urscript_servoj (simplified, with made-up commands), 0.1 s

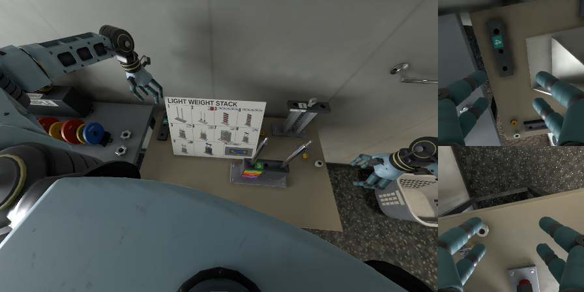R joints 37 72 -51 91 -105 78 11, 444 -439 163, 0 0 -100, -100 -7 0, 64, tips 19 -40 131, 19 40 131, -19 40 131, -19 -41 131. L joints 100 78 -112 89 -85 78 -75, 452 459 245, -1 -5 -100, 9 -99 5, 56, tips 19 36 131, 19 -36 131, -19 -36 131, -19 36 131. Torso joints 777. Base. Camera 112 22 716, 42 15 -90, 34 -94 0
right: servoj([0.6492, 1.2568, -0.8852, 1.5871, -1.8265, 1.3677, 0.1879])
right: rq_move(108)
right: set_thumb([0.019, -0.040, 0.131])
right: set_index([0.019, 0.040, 0.131])
right: set_middle([-0.019, 0.040, 0.131])
right: set_ring([-0.019, -0.041, 0.131])
left: servoj([1.7396, 1.3601, -1.9484, 1.5578, -1.4763, 1.3558, -1.3102])
left: rq_move(128)
left: set_thumb([0.019, 0.036, 0.131])
left: set_index([0.019, -0.036, 0.131])
left: set_middle([-0.019, -0.036, 0.131])
left: set_ring([-0.019, 0.036, 0.131])
set_torso([0.777])
set_base([0.000, 0.000, 0.0000])

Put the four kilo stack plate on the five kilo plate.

right: servoj([0.6500, 1.2568, -0.8850, 1.5874, -1.8264, 1.3693, 0.1880])
right: set_index([0.019, 0.041, 0.131])
right: set_middle([-0.019, 0.041, 0.131])
right: set_ring([-0.019, -0.040, 0.131])
left: servoj([1.6255, 1.3059, -2.0401, 1.4177, -1.4238, 1.1493, -1.3417])
left: rq_move(127)
